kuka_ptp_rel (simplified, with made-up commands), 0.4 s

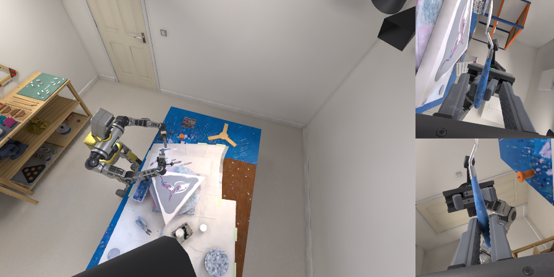R joints 56 -4 -22 60 -82 93 26, 482 96 1028, -37 92 -17, 1 -18 -98, 13. L joints 16 39 -3 115 -84 51 55, 483 156 1027, 54 -84 -9, 12 -2 99, 40. Torso joints 367. Base. Camera 986 -613 2489, -9 55 -83, 96 27 7

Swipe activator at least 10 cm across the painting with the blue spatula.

R: PTP_REL {A1 -0.40, A2 0.10, A3 -0.10, A4 0.74, A5 -0.05, A6 -0.12, A7 0.29}
R: GRIP(10.1)
L: PTP_REL {A1 5.20, A2 -3.34, A3 -6.56, A4 -2.58, A5 -5.48, A6 -2.15, A7 2.40}
L: GRIP(34.0)
